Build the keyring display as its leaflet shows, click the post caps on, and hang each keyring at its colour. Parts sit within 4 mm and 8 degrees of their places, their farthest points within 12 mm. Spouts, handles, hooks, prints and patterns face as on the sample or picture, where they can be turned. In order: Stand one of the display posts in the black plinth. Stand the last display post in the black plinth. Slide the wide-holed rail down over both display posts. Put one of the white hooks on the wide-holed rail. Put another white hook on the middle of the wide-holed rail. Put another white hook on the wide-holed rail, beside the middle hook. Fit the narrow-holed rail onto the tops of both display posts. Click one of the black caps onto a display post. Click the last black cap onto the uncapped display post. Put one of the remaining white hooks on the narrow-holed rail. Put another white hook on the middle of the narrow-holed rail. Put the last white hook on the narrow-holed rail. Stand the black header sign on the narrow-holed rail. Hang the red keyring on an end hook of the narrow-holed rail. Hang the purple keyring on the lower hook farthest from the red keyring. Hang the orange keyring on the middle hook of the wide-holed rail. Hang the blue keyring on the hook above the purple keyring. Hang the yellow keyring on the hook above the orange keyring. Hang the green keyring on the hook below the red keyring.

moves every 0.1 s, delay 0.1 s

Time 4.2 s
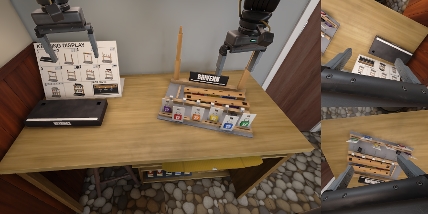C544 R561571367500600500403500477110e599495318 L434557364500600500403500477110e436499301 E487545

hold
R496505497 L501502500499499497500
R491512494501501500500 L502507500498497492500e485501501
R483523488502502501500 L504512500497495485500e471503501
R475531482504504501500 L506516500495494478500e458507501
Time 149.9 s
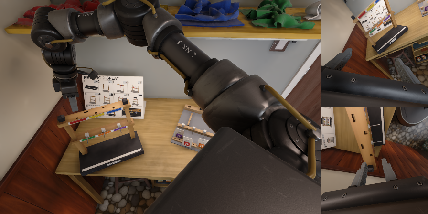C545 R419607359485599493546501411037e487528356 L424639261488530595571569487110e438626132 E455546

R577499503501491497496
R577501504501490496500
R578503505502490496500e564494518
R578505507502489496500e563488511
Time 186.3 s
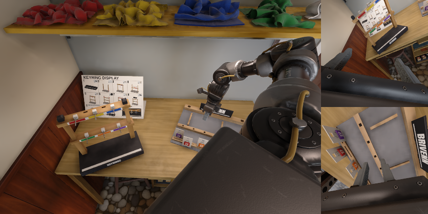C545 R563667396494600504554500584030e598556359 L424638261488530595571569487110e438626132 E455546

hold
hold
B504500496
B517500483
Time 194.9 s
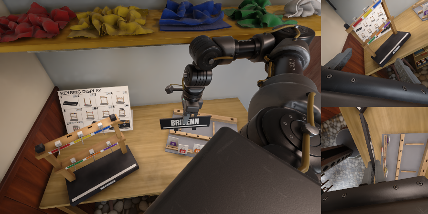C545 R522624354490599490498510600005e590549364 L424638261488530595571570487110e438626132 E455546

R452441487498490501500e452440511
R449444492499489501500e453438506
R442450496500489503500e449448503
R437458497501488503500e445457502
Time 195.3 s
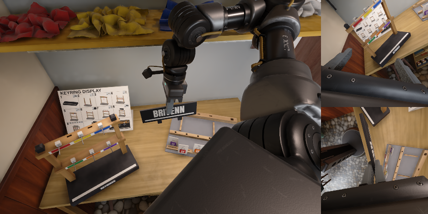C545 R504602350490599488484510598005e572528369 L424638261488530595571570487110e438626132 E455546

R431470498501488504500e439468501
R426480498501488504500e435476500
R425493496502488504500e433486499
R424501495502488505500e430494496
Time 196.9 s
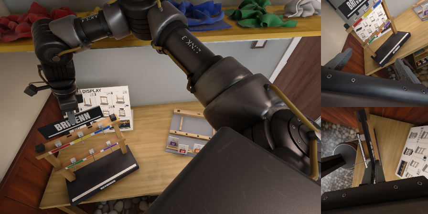C545 R419611342483598489446500584005e490525357 L424638261488530595571570487110e438626132 E455546

hold
hold
R500501500
R500503500500500499500
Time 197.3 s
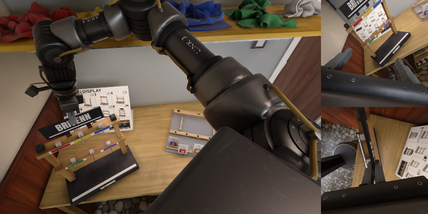C545 R419611342483598489446500584005e491525357 L424638261488530595571569487110e438626132 E455546

R500505500
R500506500
R500507500
R500506500
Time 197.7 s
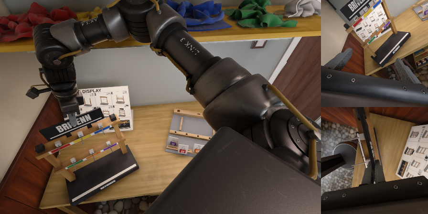C545 R419613342484598489446500584005e490526357 L424638261488530595571569487110e438626132 E455546

R501506500
R500506500
R500507500
R500506500
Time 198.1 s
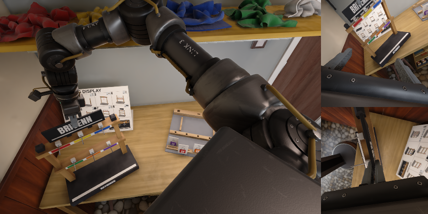C545 R419616342483598489446500584005e489528357 L424638261488530595571569487110e438626132 E455546

R500506500
hold
hold
hold
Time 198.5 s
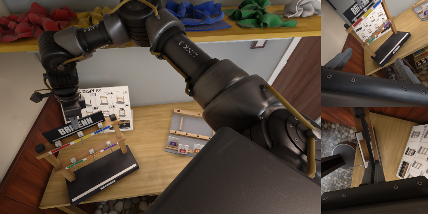C545 R419617342483598489446500584005e489529358 L424638261488530595571570487110e438626132 E455546

hold
R500501500500500500521
hold
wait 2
R500500500
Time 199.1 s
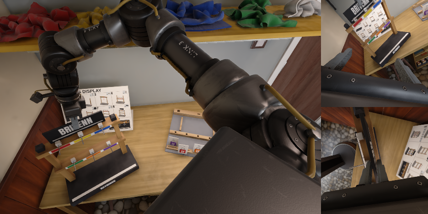C545 R419618342483598489446500584021e489530358 L424638261488530595571569487110e438626132 E455546

hold
R501498500
R502490501
R504481502
R506472503500499499500
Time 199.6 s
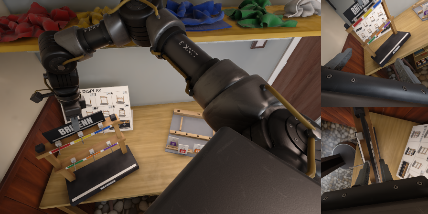C545 R419617342483598489446500584026e490529358 L424638261488530595571569487110e438626132 E455546

R512469502501498497500
R524473500504494495500
R536482497506491492500
R544491496506490491500
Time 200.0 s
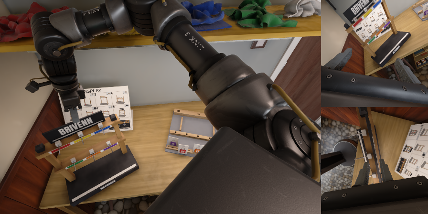C545 R424606343486599490443500582026e493521357 L424638261488530595571569487110e438626132 E455546

R544496496506491491500
R536499497504493494500
R525500498503496497500
R513500499
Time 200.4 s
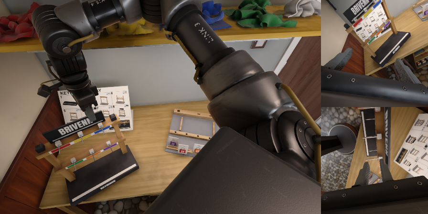C545 R439603342497600497434500575026e498515358 L424638261488530595571570487110e438626132 E455546

R505500499500500499500
hold
hold
hold
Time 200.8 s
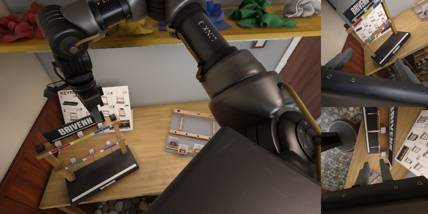C545 R443603341498600498433500574026e500514359 L424638261488530595571570487110e438626132 E455546

B495500502
B482500506
B466500509
B453500507
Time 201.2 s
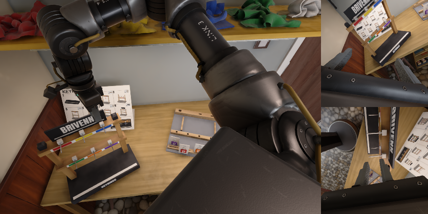C545 R443604341499600497433501574026e502514357 L424639261488530594571569487110e439626130 E455546

B446501508
B447501509
B455501508
B469501506
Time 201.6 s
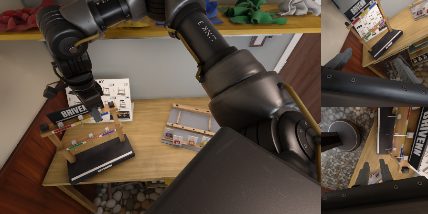C545 R443603342498600498433500574026e499515360 L423638262488530595571570487110e437626134 E455546

B486502501
hold
hold
hold
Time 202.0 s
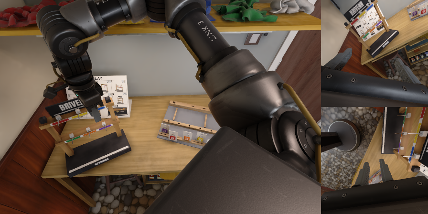C545 R443603341498600498433500574026e500514359 L424638262487530595571570488110e438626133 E455546

hold
hold
hold
hold
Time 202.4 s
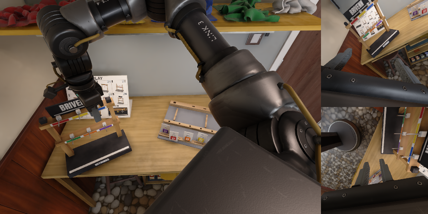C545 R443603341498600498433500574026e500514359 L424638261488530595571570487110e438626132 E455546

hold
hold
hold
hold
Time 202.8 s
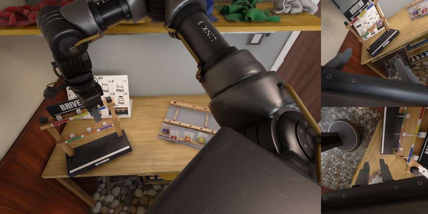C545 R443604341498600498433501574026e501514358 L424638261488530595571569487110e438626132 E455546

R506508503499504501500 B500500500
R512519508499508503500
R520533514498516506500
R526542518498522509500
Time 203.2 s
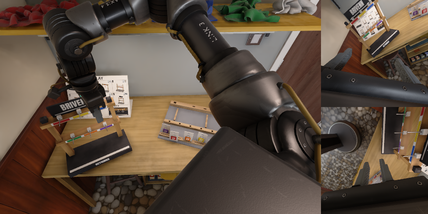C545 R445607343497600497437500577026e503517362 L424638262488530595571569487110e438626133 E455546

R530547520499528513500
R530546519500530515535
R528542516501531517500
R525539514501531517500e550539515
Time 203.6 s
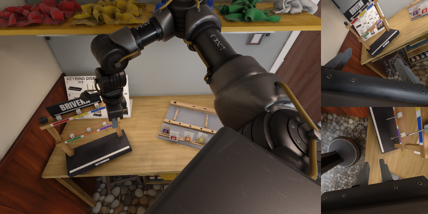C545 R455623349481598499466494594026e519532372 L424638261488530595571569487110e438626132 E455546

R524537513502531518500e547538510
R524534512502531517500
R526533511503531517500
R526531510503531517500
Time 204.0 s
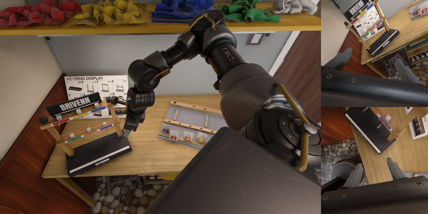C545 R464638355462591513509490599061e537547377 L424638261488530595571569487110e438626132 E455546

R527530509503531516500
R528528508503532514500
R530526507503533513500e524538493
R530525507503532511500e522538491
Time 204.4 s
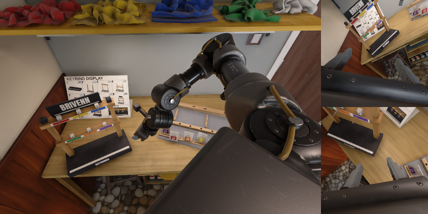C545 R474650358454582534550493586061e550563376 L424638261488530595571570487110e438626132 E455546

R529521506503528508500e519532492
R525517505502523506500e505518495
R523513504502520505500e484500501
R525514506503523504500e487508500
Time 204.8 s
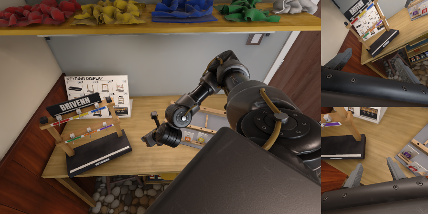C545 R486658360461575553579498561061e556574373 L424638261488530595571570487110e438626132 E455546

R532516508504528504500e504523493
R542521510504533503500e520538485
R547521513505534502500e522537483
R549524518505533500500e521533483
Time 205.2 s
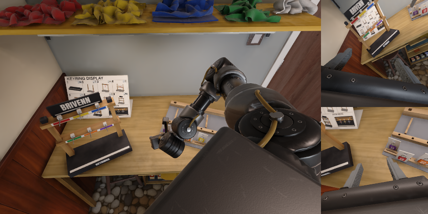C545 R498665363479571567596501530061e557582371 L424639261488530595571569487110e438626132 E455546

R545525522505531499500
R535525524505525499500
R523520522504518499500
R511513516503509500500
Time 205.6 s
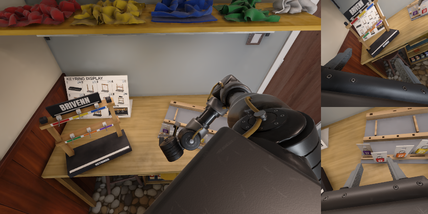C545 R515674371509567574599500489061e565594364 L424638261488530595571569487110e438626132 E455546

R505506507502504500500
R501502502
hold
hold
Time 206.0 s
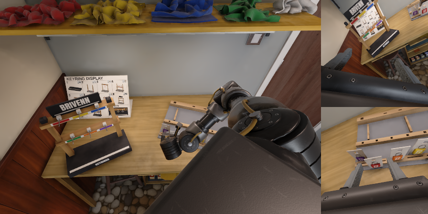C545 R518678375515564575598500480061e565598361 L424638261488530595571570487110e438626132 E455546

hold
hold
R499506507499502500500
R500513513499504500500
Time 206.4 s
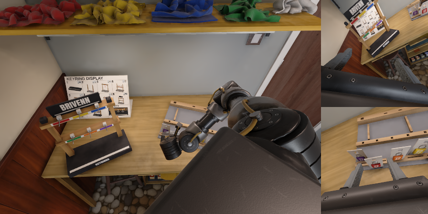C545 R518678375515564575598500480061e565598362 L424638261488530595571569487110e438626132 E455546

R502517517499504500500
R503516516500502500500
R502510511
R501504505
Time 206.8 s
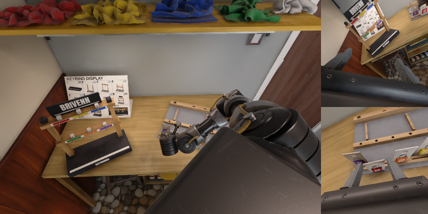C545 R519684381519565574597500476061e568604357 L424638261488530595571569487110e438626132 E455546

hold
R500500500500500500488
R500500500
hold
hold
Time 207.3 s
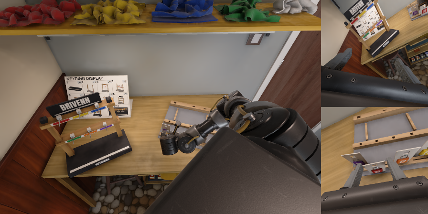C545 R519684382519565574597500476059e569605356 L424638261488530595571569487110e438626132 E455546

hold
hold
R500489500
R499477499
R492464497500499500500
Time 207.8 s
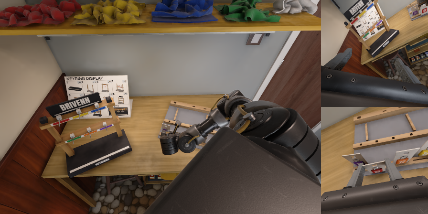C545 R519682382519565574597500476051e569604356 L424638261488530595571569487110e438626132 E455546

R482458494500497500500
R467457490500494501500e486485514
R456461487500492502500
R448467484499491502500
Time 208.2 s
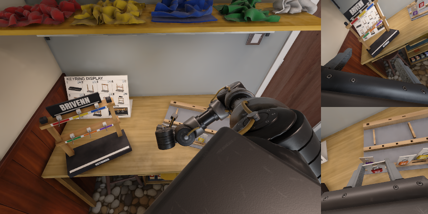C545 R510666379514565574598501481051e568598361 L424638261488530595571570487110e438626132 E455546

R444471483499490502500
R442475482500489503500
R441478482500488503500e462506503
R440479483500487503500e460505502
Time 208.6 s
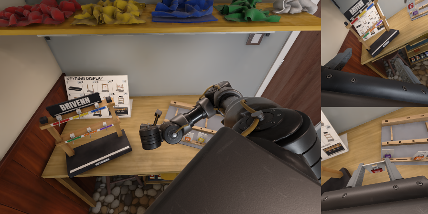C545 R489656372502566575600504494051e557599363 L424638261488530595571570487110e438626132 E455546

R440479483500487502500
R439479482500486502500
R439479482501486501500
R441479481501486501500
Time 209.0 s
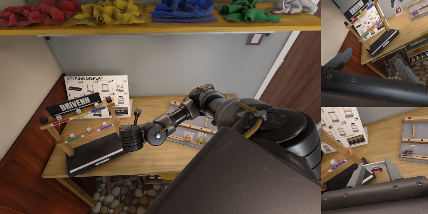C545 R466648366487566574599506512051e542601363 L424638261488530595571569487110e438626132 E455546

R441478480501486500500
R443477479501487499500e457504490
R444477478502487499500
R444477477502488498500
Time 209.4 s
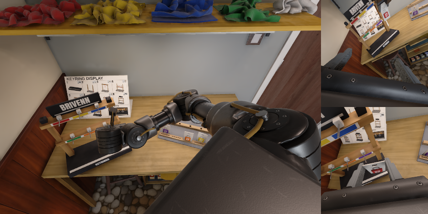C545 R444639358474565571595505529051e526605359 L424638261488530595571570487110e438626132 E455546

R444477475502489498500
R445476475502490498500
R445476476502491498500
R446476478501494498500
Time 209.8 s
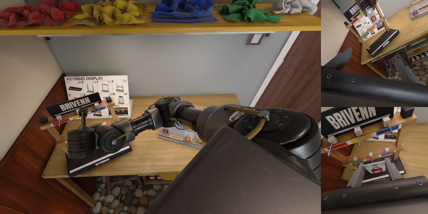C545 R423631348466564569590502543051e508606352 L424639261488530595571569487110e438626132 E455546

R448478481
R457483490500499500500
R468489498
R482496505
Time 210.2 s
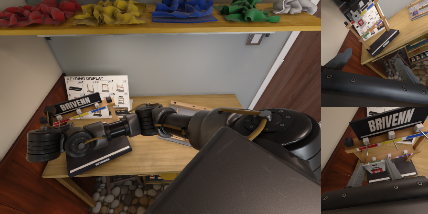C545 R404623343465565568589500546051e491605342 L424639261488530595571569487110e438626132 E455546

R491499508
R498501507
hold
hold
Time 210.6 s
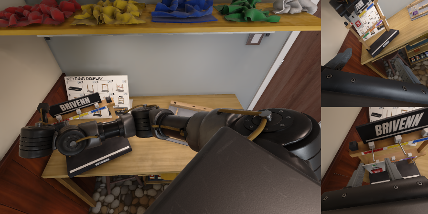C545 R400623344465565568589500546051e488604339 L424639261488530595571569487110e438626132 E455546

hold
R498501504
R496502509
R494502512500499499500
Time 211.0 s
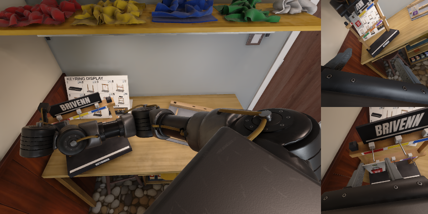C545 R400623346465564568589500546051e488604339 L424639261488530595571569487110e438626132 E455546

R494502511
R494502511500500500500
R494502510
R495502510
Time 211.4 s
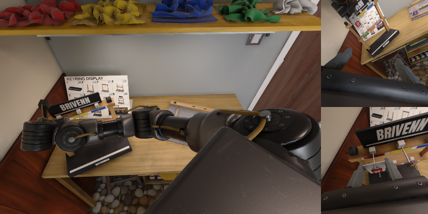C545 R397624350465565567588499547051e488605338 L424639261488530595571569487110e438626132 E455546

R495503509
R497502507
R499501503
hold
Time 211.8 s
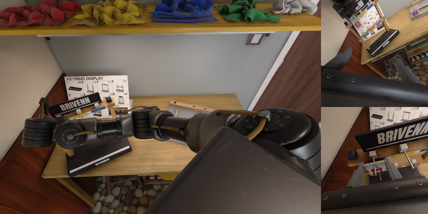C545 R396625353465565567588500547051e488605338 L424639261488530595571569487110e438626132 E455546

hold
hold
R500500500500500500510
hold
hold
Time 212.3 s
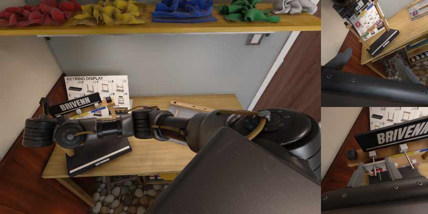C545 R396625353465565567588500547055e488605338 L424639261488530595571569487110e438626132 E455546

hold
R502495496
R506488489
R512482484
